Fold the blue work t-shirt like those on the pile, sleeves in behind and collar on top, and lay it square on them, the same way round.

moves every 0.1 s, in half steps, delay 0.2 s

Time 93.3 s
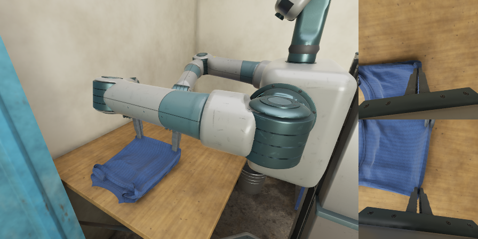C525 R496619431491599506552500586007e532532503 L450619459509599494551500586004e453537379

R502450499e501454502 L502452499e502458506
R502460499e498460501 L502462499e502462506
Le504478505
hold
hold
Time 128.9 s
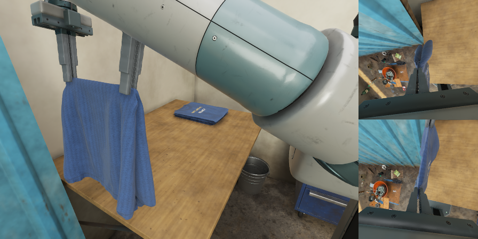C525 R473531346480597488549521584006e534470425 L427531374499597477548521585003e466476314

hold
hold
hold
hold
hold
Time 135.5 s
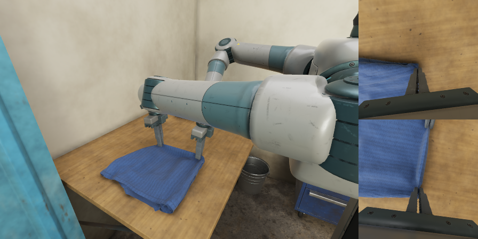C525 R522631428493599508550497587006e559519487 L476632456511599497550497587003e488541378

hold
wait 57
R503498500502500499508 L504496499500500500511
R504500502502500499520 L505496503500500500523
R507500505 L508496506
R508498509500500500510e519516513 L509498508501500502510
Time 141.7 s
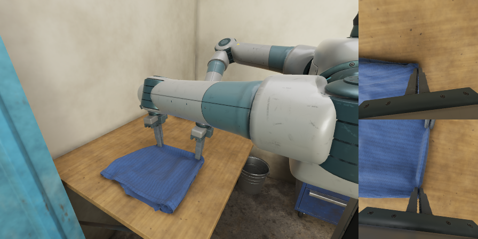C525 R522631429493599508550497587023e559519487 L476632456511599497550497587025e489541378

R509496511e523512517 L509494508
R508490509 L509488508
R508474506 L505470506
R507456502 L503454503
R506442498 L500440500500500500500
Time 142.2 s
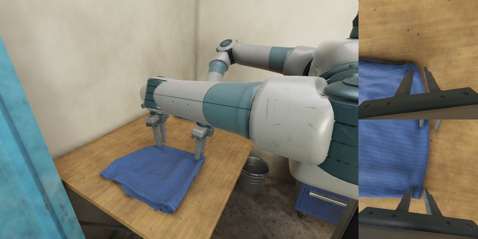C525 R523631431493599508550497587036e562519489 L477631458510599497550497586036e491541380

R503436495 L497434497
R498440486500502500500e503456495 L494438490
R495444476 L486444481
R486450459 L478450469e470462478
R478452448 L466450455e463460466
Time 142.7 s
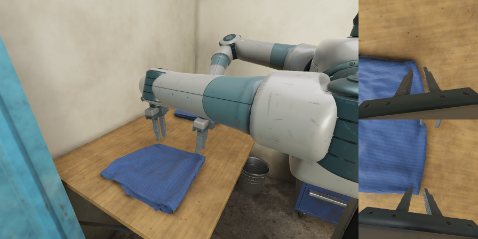C525 R524621430493599508550497587036e564512489 L477621458510599497550498586036e488534378

R470456436500500500500 L458454443
R464458425 L449456433500502500500
R460466415498500501500 L447464424
R458470409 L443466420
R458476409e434492433 L442472418498500501500
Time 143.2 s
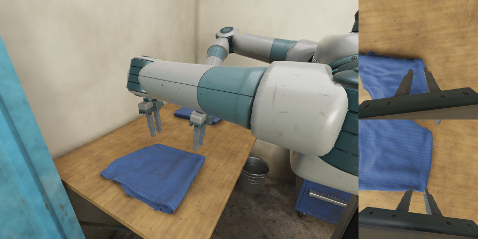C525 R519612420493599508550497586036e554506481 L470612450510599497551498586036e478525368

R459482411e437494431 L443478420e452480436
R460488415 L446488423e460486442
R461492420498502501500 L447490427
R464496423 L451496429
R464500423 L451498432
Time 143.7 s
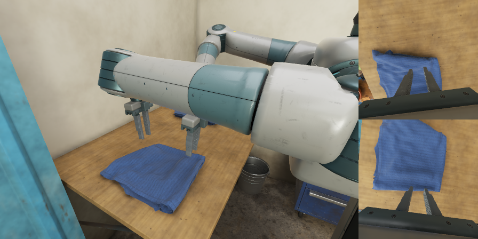C525 R511608403493599507550497586036e542504468 L458608435509599496551498586036e468520354

R465500424 L453500432
R465502424 L453500432
R467502426 L455502433498502501500
R467502426e459510438 L455502433
R469504429498500501500e462510438 L456504435
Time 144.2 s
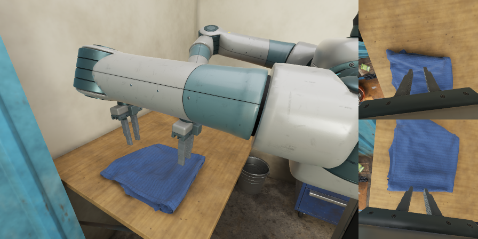C525 R504608389492599507551498586036e532507456 L449608422510599496551498586036e461519343

R469504431 L457504436
R469506434 L459506438
R470508436 L461506441
R472508437 L464508444e487504464
R471510440 L465508445
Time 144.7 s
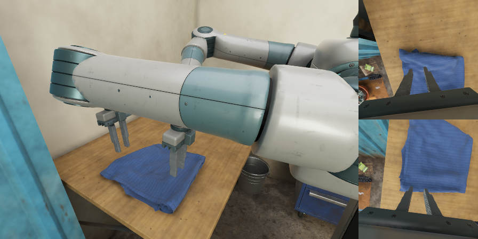C525 R497610376492599507551498586036e525509444 L440609410509600496552499586036e457520333

R474510443 L467508447498500501500
R476510449498502501500 L469508453
R484506464 L478506466
hold
hold
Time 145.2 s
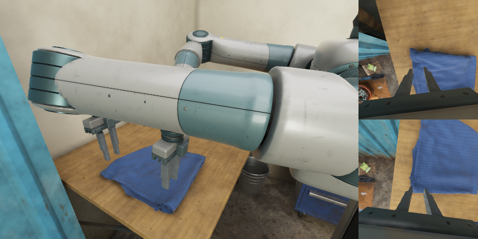C525 R492612365492599506552498586036e520512434 L433611400509600495552499586036e455520325

hold
hold
hold
hold
R504498502
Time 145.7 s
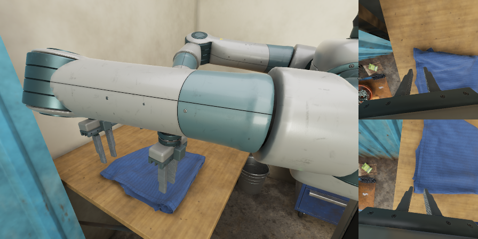C525 R491612363492599506552499585036e520513434 L432612398509600495552500586036e455520325

L503498503
hold
hold
hold
hold
R504508499498500501508 L500506503500500500508
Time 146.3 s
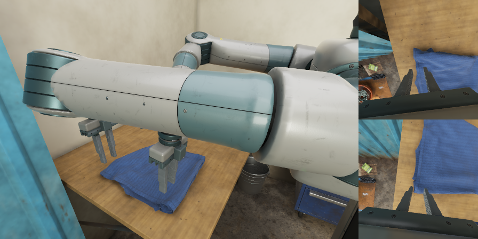C525 R491612363492599506552499585036e520513434 L432612399509600495552500586036e455520325

R506516498497498500500 L495516504500500503500
R509528495494498500500 L492528507500500506500
R509536495493498498500 L491538508501500507500
R508544493490500498500 L488546508499500508500
R508548493490500498500 L488550508499500508500
R508552493489500496500 L490554506501500510500
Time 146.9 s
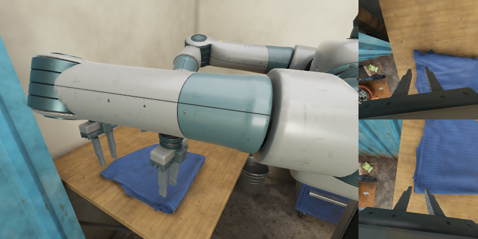C525 R492616363492600503551501586044e520517435 L431616400506600495552501586044e455523327

R508552493489500496500e503544516 L492556507501500510500
R506552495490498498500 L494554505501500510500
R506548498490498498500 L497550503e507526517
R504542499492500499500 L500544503501500507500e506522516
R503534500492500499500 L501536502501500507500
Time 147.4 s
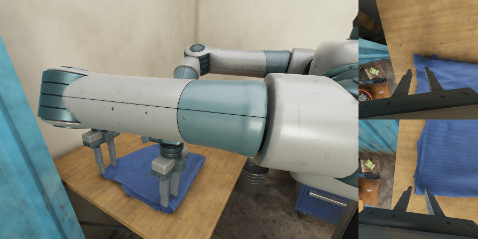C525 R492627361494600497551506586044e520525437 L428627401501600495551504586044e456529329

R501524502 L501526502
R503512500
R503504500
R503500500500500500500
hold
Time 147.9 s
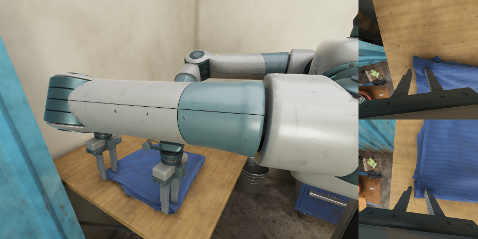C525 R492632361495600492551509586044e521529439 L428633401498600495551505586044e456531330

R503498500
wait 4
R503500500 L503502500
R503502500 L503504500
hold
L503500500
hold
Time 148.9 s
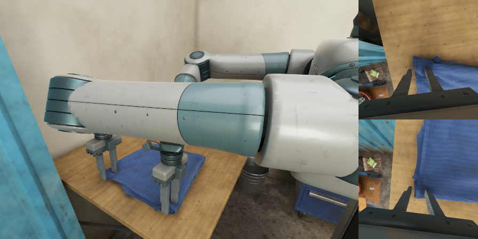C525 R493633361495600493551509586044e521530439 L428634401497600496551505586044e456531331

hold
R503500500 L503498500
R503500500500500500495 L503500500500500500495
R504500502 L504500502
R504500505500500500490 L505500503500500500495
R505500506 L507500505
R505500506500500500495 L507500505500500500495
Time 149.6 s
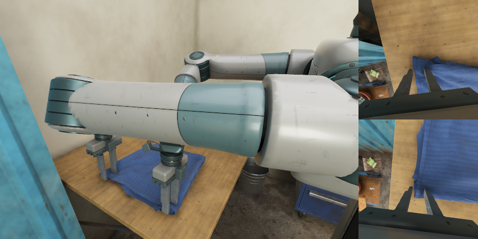C525 R493633361495600493551509586034e521530439 L428634401498600496551505586034e456531331

R507500508 L505500506
R507500508500500500495 L505500506500500500495
R507502508 L507498508
R505502506500500500495 L507500508498500501495
R505502506 L507500508
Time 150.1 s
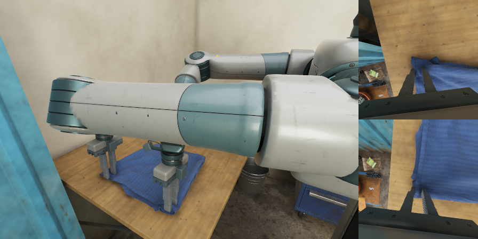C525 R493633363495600493551509586024e521530440 L429635402498600496551505586024e457532332

R505500506500500500495 L507500505498500501495
R507500508 L507500505
R507500508498500501493 L507500505500500500493
R507502508498500501493 L507500508500500500493
R505502506 L507500508500500500495
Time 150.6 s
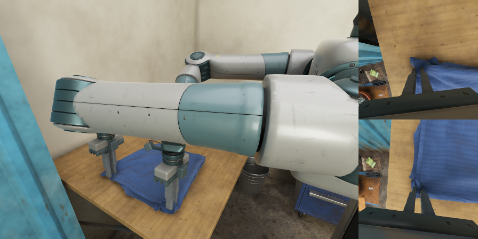C525 R494634364496600493551508586006e522530441 L429635403497600495551506586006e457532333

R505502506500500500495 L507500508
R507500508 L505500506
L505500506
R507500508 L508500506
R507502505
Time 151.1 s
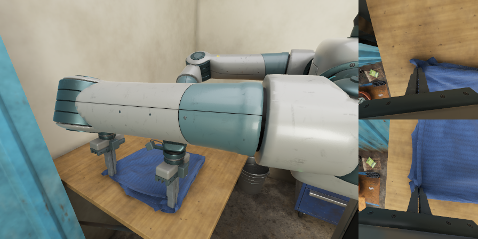C525 R495634365495600492551509586004e522530442 L430635404497600495551506586003e458532334

hold
L504500502
R503500500
hold
hold
R505484503 L505484503
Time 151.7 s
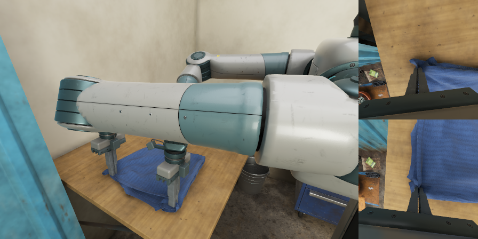C525 R495634365495600492551509586004e523530443 L430635405497600495551506586003e458532335

R508466506502500499500 L510466505503500500500
R514446509 L514444509
R515430511503500500500 L516428510
R520418514504500499500 L522416513502500499500
R524412519 L524408516
R528406523503500497500 L530404522503500497500
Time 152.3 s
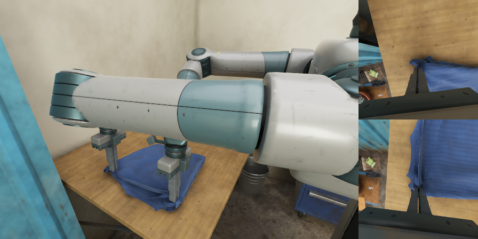C525 R497627367496600493551508586004e524524445 L432627406497600496551505586003e457526333

R534402526503500497500e522426526 L532400525
R539400532505500496500 L538398531
R543398537 L542396535502500499500
R545402543505500496500 L547398541503502497500
R547408547 L548406546e521450533
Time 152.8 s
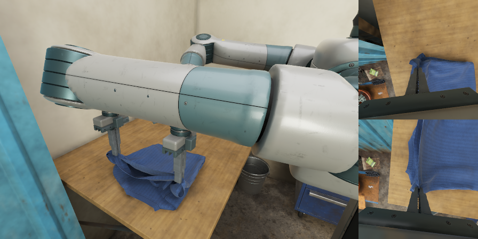C525 R502609371497600496551505586004e528509450 L437609411498600498551503586003e458516333

R546416550505500496500 L548414551503500497500
R546426553 L547424554
R546436555 L546434555
R543446555503500497500 L543442555502500499500
R539454551503500497500 L541452549
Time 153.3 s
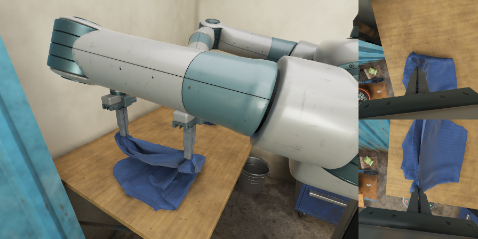C525 R510592381498600498551502586004e537498459 L445593420499600499552501586003e462506339

R535462543e542470535 L537462545
R525474531e528480523 L525474531503500500500
hold
hold
hold
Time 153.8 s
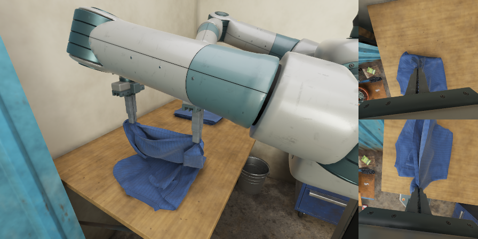C525 R516585389500600499551501586004e544492466 L452585429500600500552500586003e465504345

hold
hold
hold
hold
hold
hold
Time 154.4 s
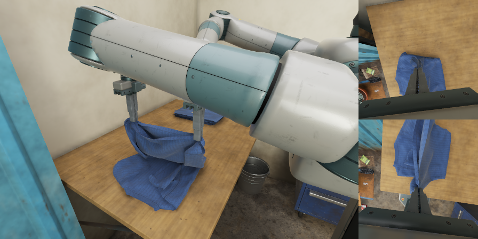C525 R517584390500600500551500586004e544492466 L452585429500600501552500586003e465504345

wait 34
B500498500
B501492500
B503481500
B505469500
B507458500
L507498508 B509449500
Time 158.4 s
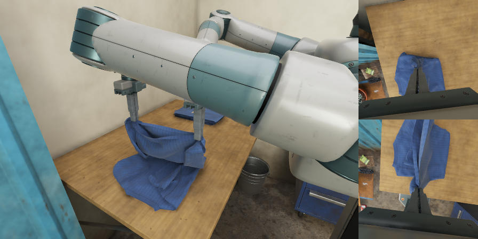C525 R518584393500600500551500586004e547492472 L454584433500600501552499586003e468504352

B510441501
B510435501
B511432501
B511431500
B511432500
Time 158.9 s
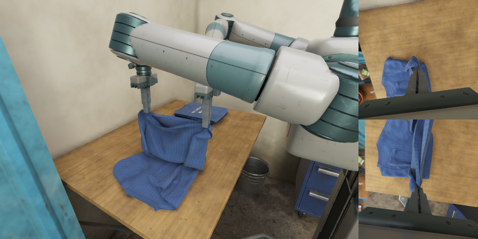C525 R529584421500600500551500586004e558492501 L465585460500600501552499586003e479504380

B511434500
B510438501
B509445501
B507453500
B506463500
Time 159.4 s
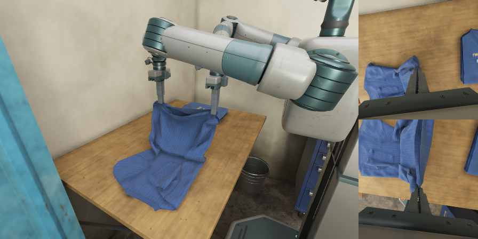C525 R542584453500600499551501586004e571492531 L478585492500600500551500586003e492503410

B504474500
B503486500
hold
hold
hold
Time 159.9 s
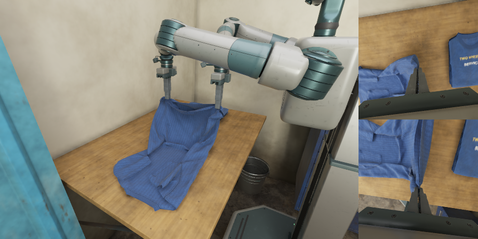C525 R548584467500600499551501586004e575492543 L483584506500600500551500586003e496503421

hold
hold
hold
hold
hold
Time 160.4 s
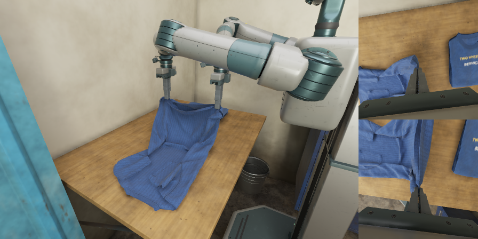C525 R548584466500600500551500586004e575492543 L483584505500600501551500586003e496504422

hold
hold
hold
hold
R511508512 L512506511
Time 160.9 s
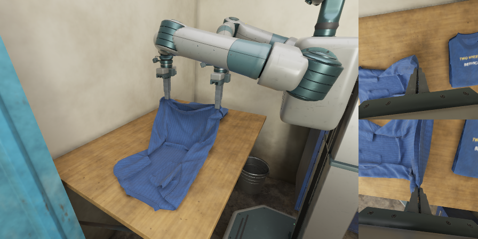C525 R548584466500600500551500586004e575492543 L483584505500600501551500586003e496504422

R521518524 L520516523
R531530539 L532530536
R538538546 L538538546
R543546552 L543546552
R546554555 L546554555
R547562554 L547562557
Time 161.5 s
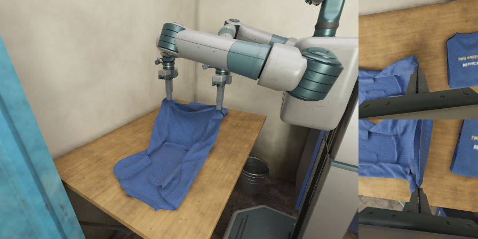C525 R552589472500600499551501586004e579496549 L487589511500600500551500586003e499507428

R547572554e538548549 L549570556
R549580553e538556549 L550580554
R549586553 L548586551
R547590547 L547590547
R544594541 L544592541
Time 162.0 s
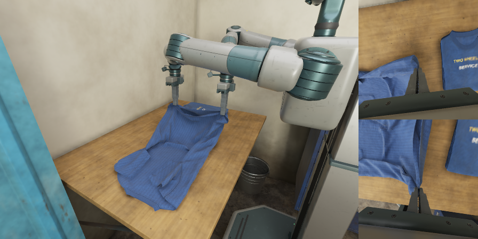C525 R560602483500600499551501586004e587506559 L496602522500600500551500586003e505517440

R539592535e526572530 L539592535
R535590528503502500500 L534590529
R531584523 L530584522
R526578517 L529578517
R523570514 L522568513
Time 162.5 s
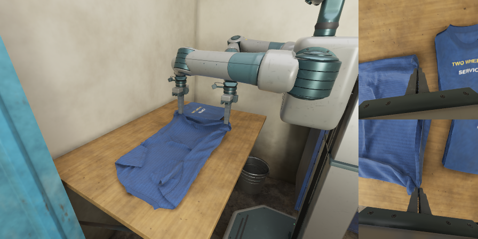C525 R568620491500600500551500586004e591520565 L503620530500600500551500586003e512530448

R519560510 L518560508
R512542505e507534505 L511540504
Re504516505 L508522501
Le511508509
hold
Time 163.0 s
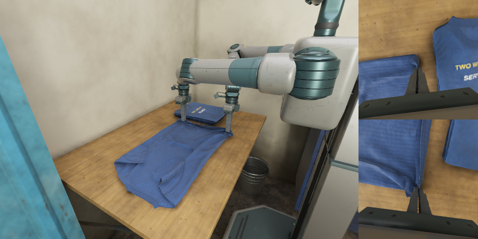C525 R572632493500600500551500586004e593529566 L507632532500600500551500586003e516537451

hold
hold
L500498497500500500500
hold
hold
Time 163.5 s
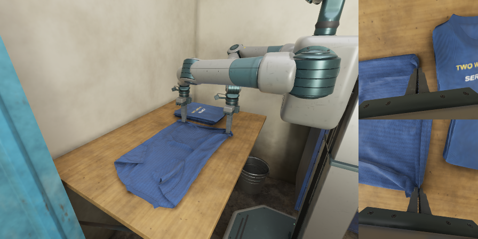C525 R572633493500600500552500586004e593529566 L507633532500600500551500586003e516537452

hold
hold
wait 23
R507500505500500500510 L504498502500500500511
R511500512500500500522 L508500509499500498523
R516502521 L512500514
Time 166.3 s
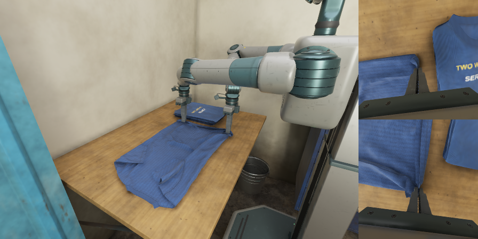C525 R572633494500600500552500586013e593529566 L507633532500600500551500586014e517537452

R519502528500500500506 L514498517500500500506
R523500536 L514494517
R527498540 L510488515
R528488542 L511476512
R527480540500498500508 L507464508500500500508
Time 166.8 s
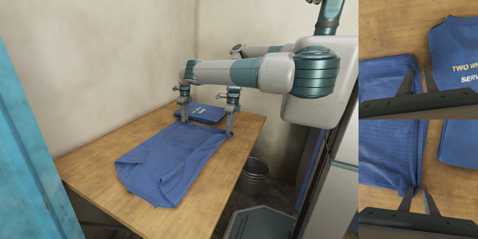C525 R575633499500600500552500586032e601528571 L509632536500600500551500586032e521538455

R519474531500494500500 L503460500500494500500
R513472521500486500500 L500462494500486500500
R506470513500480500500 L498466489500480500500
R501470510500476500500 L497466484500476500500
R498468510500474500500 L495466483500474500500
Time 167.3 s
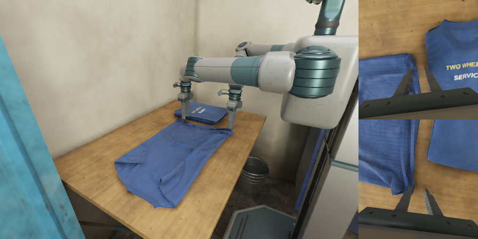C525 R579629506500600499547501588040e609524575 L510626537500600500547500588040e520534455

R498466510500474500500 L496462480500474500500
R496464511502472499500 L495462476500472500500
R495464512502472499500 L493460471500472500500
R491464514500470500500 L491460465500470500500
R486464515500470500500 L488462460500470500500
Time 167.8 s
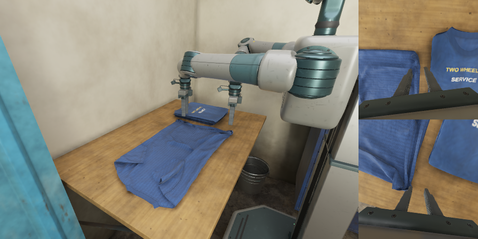C525 R578623508500600500531500595040e612518575 L508620534500600500531500595040e516528452

R482464516500468500500 L487460455500468500500
R480464517500468500500 L486462448500468500500
R478464517500466500500 L483462441500466500500
R475464517500466500500 L482464434500466500500
R468466518501466502500 L478466426499464498500e459456438
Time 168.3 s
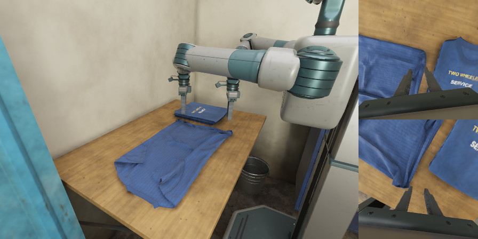C525 R575617512500600499510501599040e615511576 L506613526500600500510500599040e508520444

R463468519501466502500 L477468419500464497500
R459470520501464502500e498472491 L476470412500464497500
R455472521500464500500e491472489 L475472405500464500500
R451476519500464500500 L473476396500464500500
R446478521500464500500 L469480389500464500500
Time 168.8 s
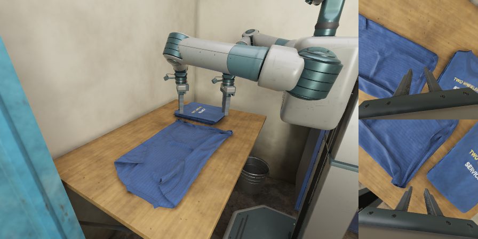C525 R568611516500600499487501599040e616506575 L501607511500600500487500599040e499511430

R443482520500464500500 L468484382499464498500
R439484521501464502500 L464486377499464498500
R435486520501464502500 L465490372499464498500e465472393
R432490520501464502500 L463492367499464498500e468474387
R429492519500464500500 L462496363500464500500e471478382
